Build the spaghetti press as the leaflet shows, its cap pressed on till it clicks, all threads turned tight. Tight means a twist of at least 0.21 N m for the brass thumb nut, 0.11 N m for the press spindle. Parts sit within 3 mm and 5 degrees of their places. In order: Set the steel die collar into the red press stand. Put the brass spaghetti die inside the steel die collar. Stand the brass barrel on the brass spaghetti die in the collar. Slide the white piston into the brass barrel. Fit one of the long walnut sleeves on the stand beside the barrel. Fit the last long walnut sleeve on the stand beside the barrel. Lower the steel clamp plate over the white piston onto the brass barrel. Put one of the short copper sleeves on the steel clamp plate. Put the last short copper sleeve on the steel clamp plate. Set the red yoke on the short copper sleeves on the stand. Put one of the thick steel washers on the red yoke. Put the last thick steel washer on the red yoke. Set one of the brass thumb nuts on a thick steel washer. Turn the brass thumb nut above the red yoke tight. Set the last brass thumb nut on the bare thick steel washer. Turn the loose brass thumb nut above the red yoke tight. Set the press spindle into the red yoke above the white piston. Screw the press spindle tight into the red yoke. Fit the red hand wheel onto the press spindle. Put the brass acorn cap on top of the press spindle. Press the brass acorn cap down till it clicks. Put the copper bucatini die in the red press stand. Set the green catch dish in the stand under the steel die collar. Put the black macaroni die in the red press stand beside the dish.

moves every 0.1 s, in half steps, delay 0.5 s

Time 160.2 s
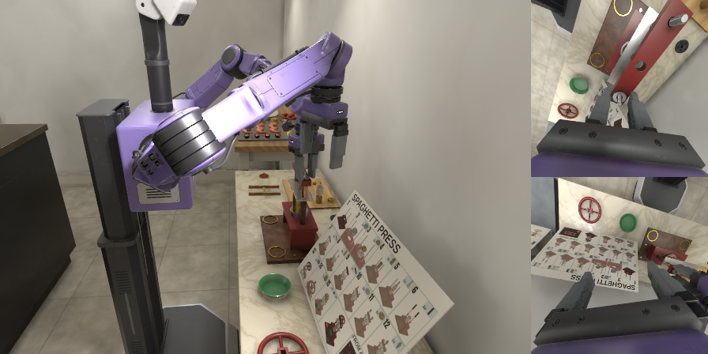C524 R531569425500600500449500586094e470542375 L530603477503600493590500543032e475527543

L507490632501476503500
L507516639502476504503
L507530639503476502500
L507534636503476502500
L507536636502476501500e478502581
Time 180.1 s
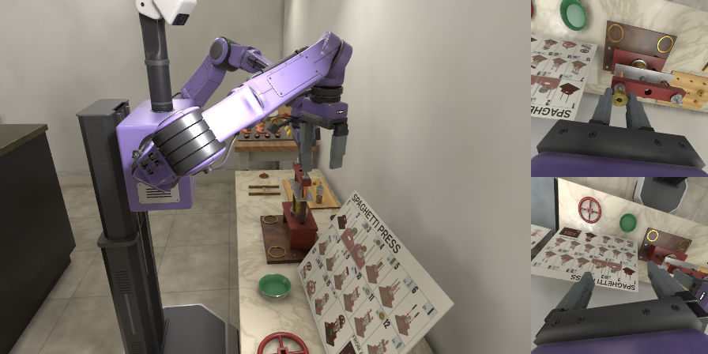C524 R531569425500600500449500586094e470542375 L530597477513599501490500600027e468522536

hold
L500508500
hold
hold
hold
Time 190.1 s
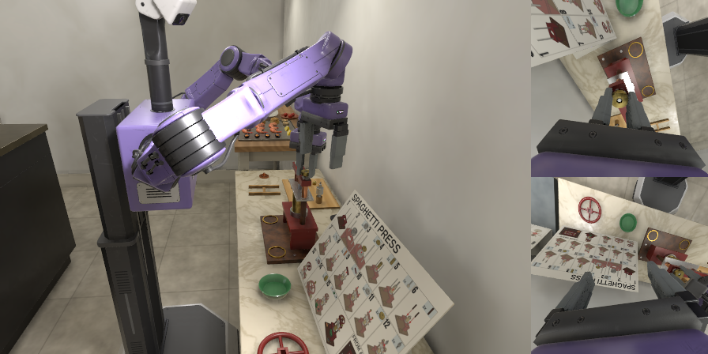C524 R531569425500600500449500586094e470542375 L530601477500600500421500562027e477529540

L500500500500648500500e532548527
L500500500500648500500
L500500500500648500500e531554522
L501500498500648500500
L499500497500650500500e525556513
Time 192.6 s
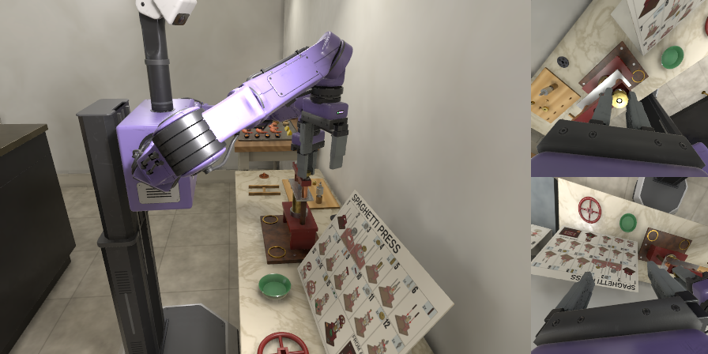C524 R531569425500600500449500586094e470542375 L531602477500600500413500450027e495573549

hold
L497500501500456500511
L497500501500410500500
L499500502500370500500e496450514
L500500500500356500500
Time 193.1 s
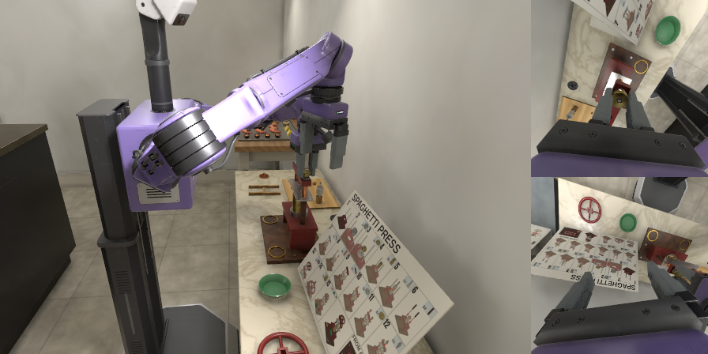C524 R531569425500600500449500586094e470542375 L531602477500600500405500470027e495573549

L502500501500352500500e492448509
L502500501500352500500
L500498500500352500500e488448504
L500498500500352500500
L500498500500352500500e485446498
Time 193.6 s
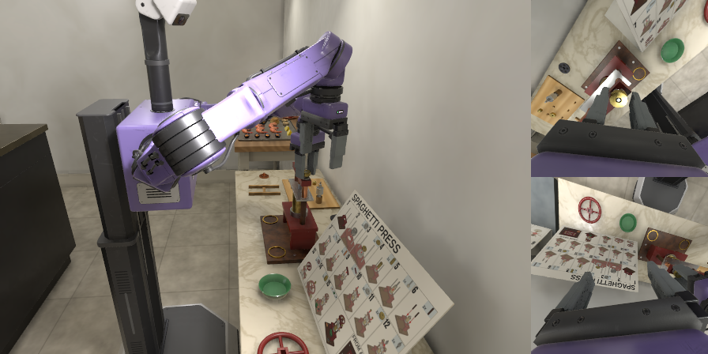C524 R531568425500600500449500586094e470542375 L530602477500600500435500424038e494566551

L500500500500352500500
L500500500500352500500e482448496
L499500502500352500500
L499498502500352500500e480452490
L499498502500352500500
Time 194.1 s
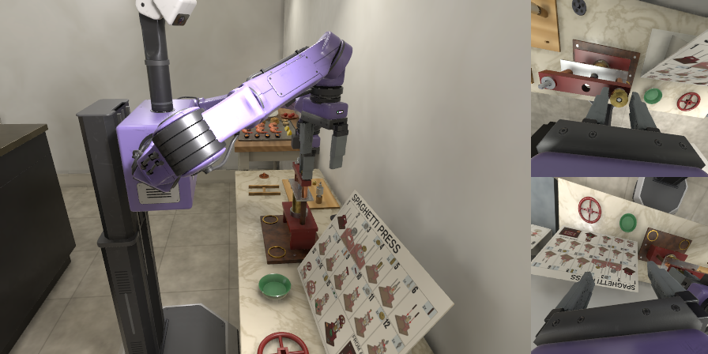C524 R531569425500600500449500586094e470542375 L530602477500600500529500404038e492555551

L500498500500350500500
L500500500500350500500e472452480
L500500500500350500500
L500500500500352500500e472460478
L502498501500352500500
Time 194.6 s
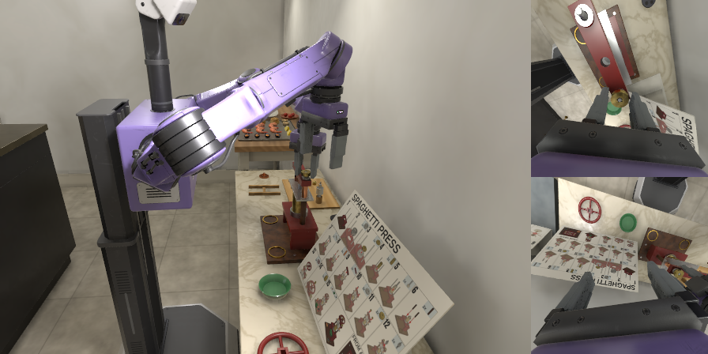C524 R531569425500600500449500586094e470542375 L530602477500600500597500474038e488545550

L500498500500352500500
L500498500500352500500e467462470
L500500500500352500500
L499500502500352500500
L499500502500352500500
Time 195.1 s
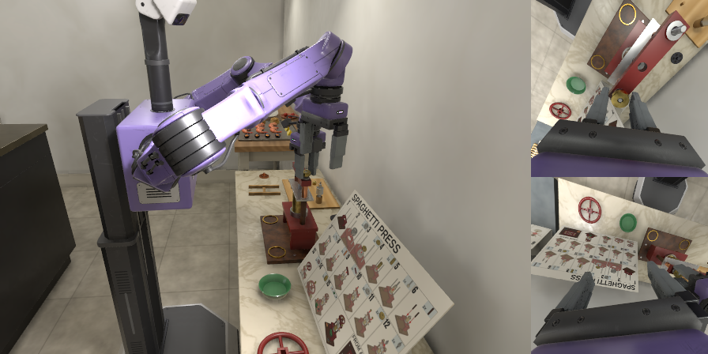C524 R531569425500600500449500586094e470542375 L530602477500600500573500568038e482536545

L499498502500352500500e467476465
L500498500500352500500e477484476
L500498500500352500500e489494488
L502500501500356500500e497498498
L502500501500374500500e497498498
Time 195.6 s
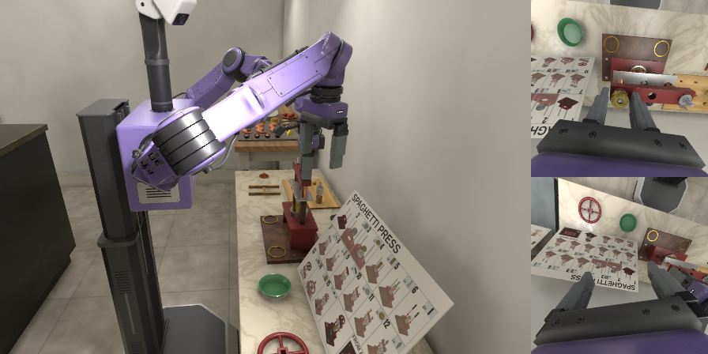C524 R531569425500600500449500586094e470542375 L530602477500600500481500598038e475528538

L500500500500406500462e500500500
L500500500501480498500
L498500499500556500500e522514525
L498500499500614500500
L498500499500640500500e537530542
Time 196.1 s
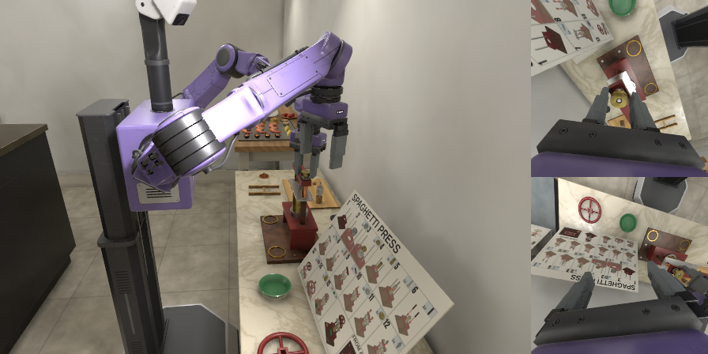C524 R531569425500600500449500586094e470542375 L530602477499600500408500538038e473527535

L498500499500648500500
L498500499500650500500
L498500499499650502500e538542538
L498500499499650502500
L500500500499648502500
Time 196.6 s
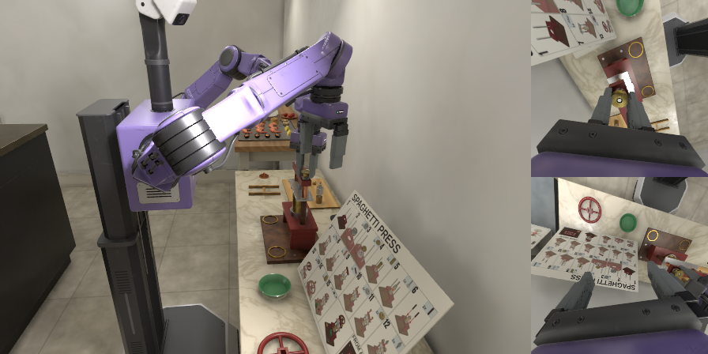C524 R531569425500600500449500586094e470542374 L531602477500600500421500561028e476529539

L500500500499648502500e533548530
L501500498499648502500
L501500498499650502500
L501500498499650502500e528554520
L499500497499650502500
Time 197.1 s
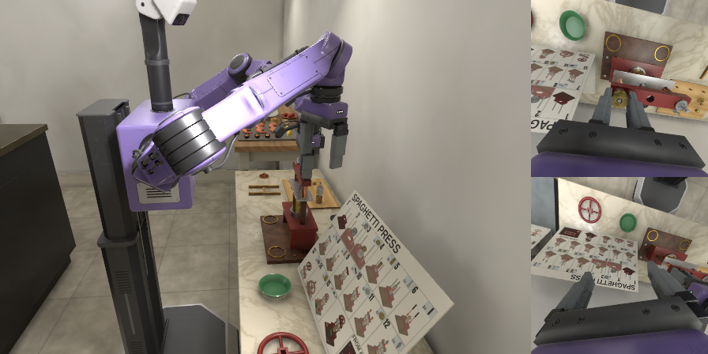C524 R531568425500600500449500586094e470542375 L530602477500600501510499599027e483536546

L499500497499648502500e524556515
L499500497499648502500
L499500497499648502500e521560508
L499500497499648502500
L498502496499648502500e518562502
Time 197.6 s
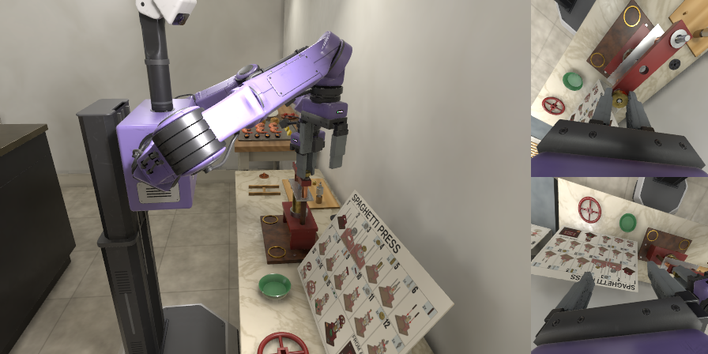C524 R531568425500600500449500586094e470542374 L530602478500600501590500544027e488546550

L498502496499650502500
L497502498499650502500e514560497
L497502498499650502500
L497502498499650502500e510560492
L497502498500650500500
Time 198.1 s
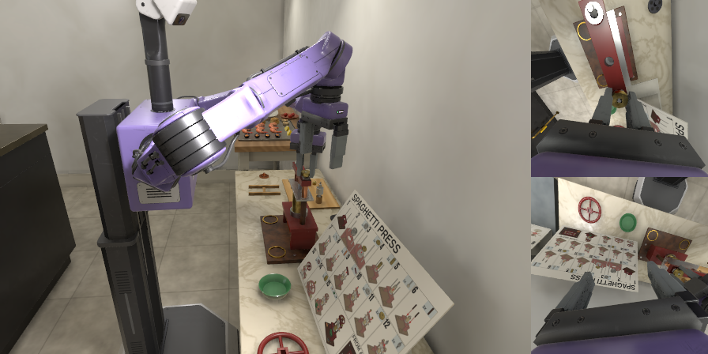C524 R531569425500600500449500586094e470542375 L531602478500600500585500448027e492556552

L497502498500650500500e506562483
L496502500500648500500e505544484
L496502500500648500500e503534488
L497502501500644500500e501514494
L497502501500628500500e500504500
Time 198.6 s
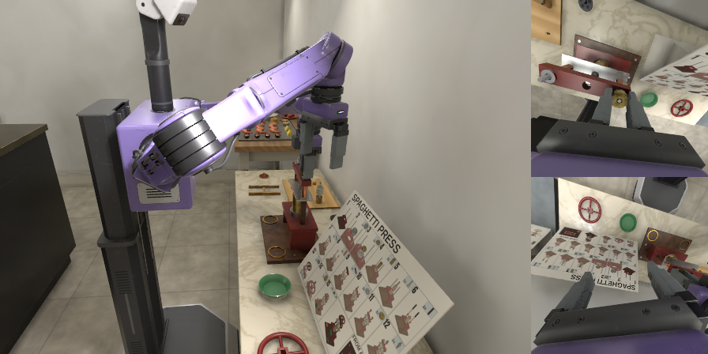C524 R531569425500600500449500586094e470542375 L531602477500600500500500400027e495567551

L497502501500602500500
L497500501500564500500
L497500501500534500500
hold
hold
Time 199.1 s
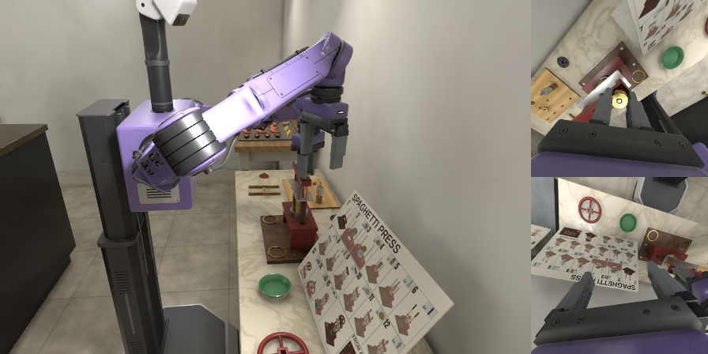C524 R531569425500600500449500586094e470542375 L531602477500600500417500444027e495573549

hold
hold
L497500501500454500511
L497500501500408500500
L499500502500370500500
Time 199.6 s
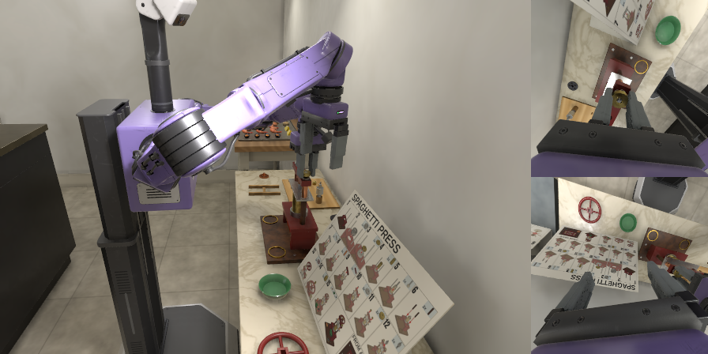C524 R531569425500600500449500586094e470542375 L531602477500600500405500470027e495574549

L500500500500356500500e493442515
L502500501500352500500
L502500501500352500500e491448506
L502500501500352500500
L500498500500352500500e486450503
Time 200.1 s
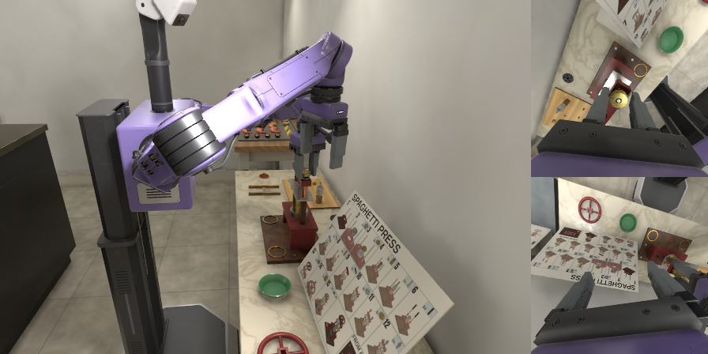C524 R531569425500600500449500586094e470542375 L530602477500600500421500439038e495569550

L499498502500352500500
L499498502500352500500
L500498500500352500500e482448496
L500500500500352500500
L500500500500350500500
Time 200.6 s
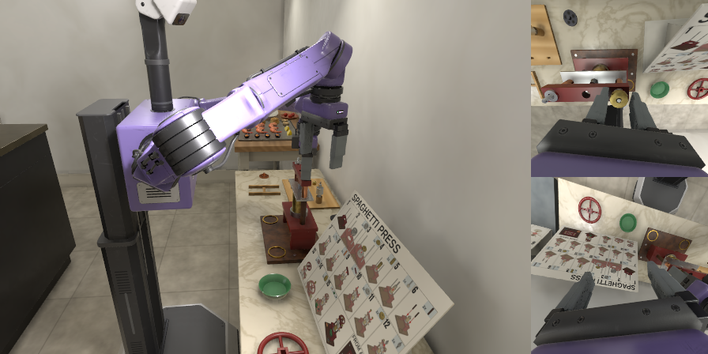C524 R531569425500600500449500586094e470542375 L531602477500600500510500400038e493558552

L500500500500352500500e477452488
L500498500500352500500
L500498500498352499500
L500498500500352500500e472454480
L499500502500352500500
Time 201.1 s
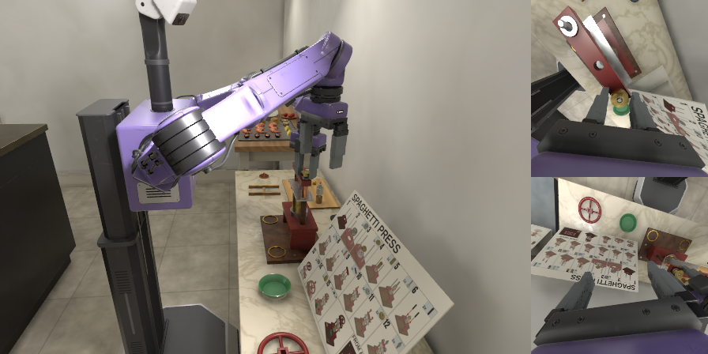C524 R531569425500600500449500586094e470542375 L530602477500600500589500455038e489547550

L499500502500352500500
L500500500500350500500e469460471
L500498500500350500500
L500498500500352500500
L502498501500352500500e466468464
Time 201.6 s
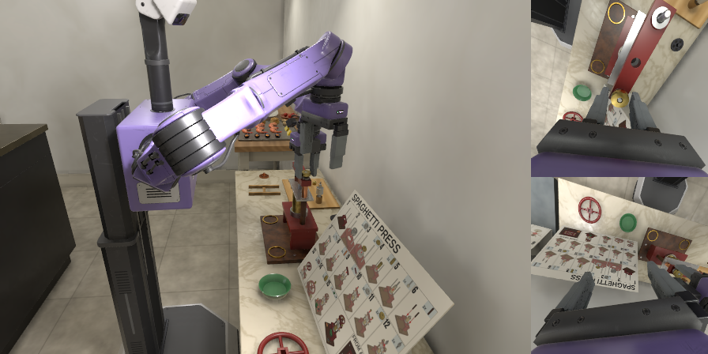C524 R531568425500600500449500586094e470542375 L530602477500600500585500552038e484538546

L500500500500352500500
L500500500500352500500
L499500502500352500500e473482471
L500500500500352500500e485490486
L500500500500356500500e495496497
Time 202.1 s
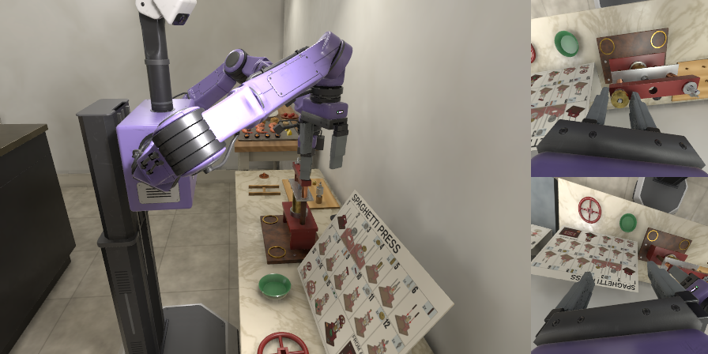C524 R531569425500600500449500586094e470542375 L530602477500600500501500600038e477530540

L502500501500374500500e498498499
L500500500500406500462e501500503
L500498500500480500500
L500498500500556500500e522516528
L500500500500614500500
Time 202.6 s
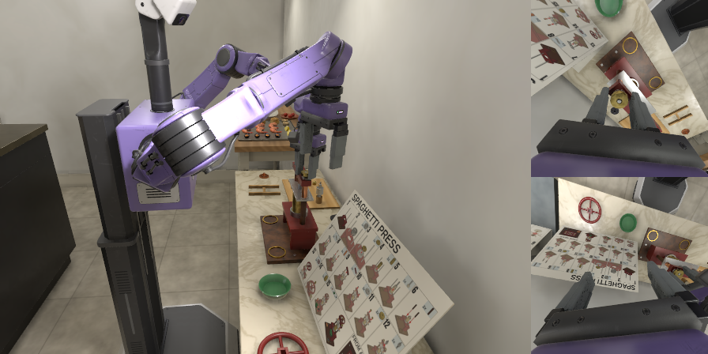C524 R531568425500600500449500586094e470542375 L530602477500600500411500546038e473527535

L499500502500640500500e536530544
L499500502500646500500
L500500500500648500500e536538541
L500500500500648500500
L500500500499648502500
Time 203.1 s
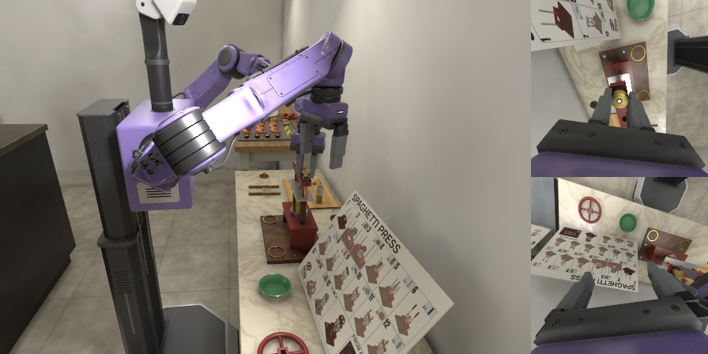C524 R531569425500600500449500586094e470542374 L530602477500600500411500545027e475528537

L500500500499648502500e533544530
L500500500499648502500
L501500498499648502500e532552527
L501500498499648502500
L501500498499648502500e528556520
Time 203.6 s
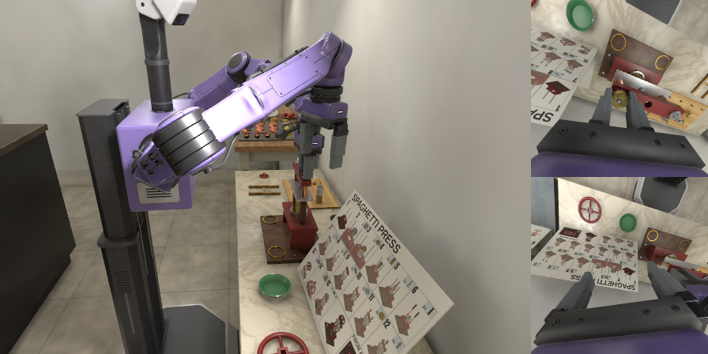C524 R531568425500600500449500586094e470542375 L530602477500600500490500600027e482535545

L501500498499648502500
L499500497499650502500e523554512
L499500497499650502500e521556511
L499500497499650502500
L499500497499648502500e518558504
